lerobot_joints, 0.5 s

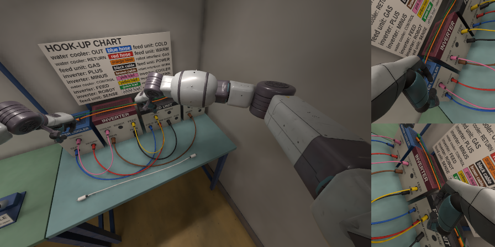R joints 88 26 -85 92 48 -58 20, 782 59 245, 26 -19 -95, 65 76 3, 10, tips 24 36 133, 26 80 135, 9 54 93. L joints 62 72 -57 110 47 -61 21, 673 458 240, 8 33 -94, -96 27 1, 10, tips 24 -36 133, 26 -80 136, 9 -54 92. Torso joints 553. Base. Camera 129 -18 736, 70 -15 -69, -21 -98 0
{"right_j1.pos": 87.9, "right_j2.pos": 25.9, "right_j3.pos": -85.5, "right_j4.pos": 92.4, "right_j5.pos": 48.4, "right_j6.pos": -58.2, "right_j7.pos": 19.6, "right_grip.pos": 9, "right_thumb_x.pos": 24.3, "right_thumb_y.pos": 36.4, "right_thumb_z.pos": 133.4, "right_index_x.pos": 26.0, "right_index_y.pos": 79.7, "right_index_z.pos": 135.1, "right_middle_x.pos": 8.8, "right_middle_y.pos": 54.4, "right_middle_z.pos": 93.2, "left_j1.pos": 61.7, "left_j2.pos": 72.2, "left_j3.pos": -57.5, "left_j4.pos": 110.1, "left_j5.pos": 46.6, "left_j6.pos": -61.1, "left_j7.pos": 20.8, "left_grip.pos": 9, "left_thumb_x.pos": 24.3, "left_thumb_y.pos": -36.4, "left_thumb_z.pos": 133.2, "left_index_x.pos": 26.4, "left_index_y.pos": -80.3, "left_index_z.pos": 135.6, "left_middle_x.pos": 8.9, "left_middle_y.pos": -53.9, "left_middle_z.pos": 92.4, "t1.pos": 552.5, "forward.pos": 0.0, "left.pos": 0.0, "turn_left.pos": 0.0}

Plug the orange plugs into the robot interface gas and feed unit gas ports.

{"right_j1.pos": 89.2, "right_j2.pos": 27.1, "right_j3.pos": -82.7, "right_j4.pos": 84.7, "right_j5.pos": 44.1, "right_j6.pos": -63.8, "right_j7.pos": 30.3, "right_grip.pos": 8, "right_thumb_x.pos": 24.6, "right_thumb_y.pos": 36.5, "right_thumb_z.pos": 133.6, "right_index_x.pos": 25.9, "right_index_y.pos": 79.8, "right_index_z.pos": 135.2, "right_middle_x.pos": 8.8, "right_middle_y.pos": 54.5, "right_middle_z.pos": 93.4, "left_j1.pos": 65.5, "left_j2.pos": 63.5, "left_j3.pos": -55.6, "left_j4.pos": 103.9, "left_j5.pos": 36.7, "left_j6.pos": -76.2, "left_j7.pos": 37.9, "left_grip.pos": 9, "left_thumb_x.pos": 24.4, "left_thumb_y.pos": -36.1, "left_thumb_z.pos": 133.4, "left_index_x.pos": 26.4, "left_index_y.pos": -80.4, "left_index_z.pos": 135.6, "left_middle_x.pos": 8.9, "left_middle_y.pos": -53.9, "left_middle_z.pos": 92.5, "t1.pos": 552.6, "forward.pos": 0.0, "left.pos": 0.0, "turn_left.pos": 0.0}
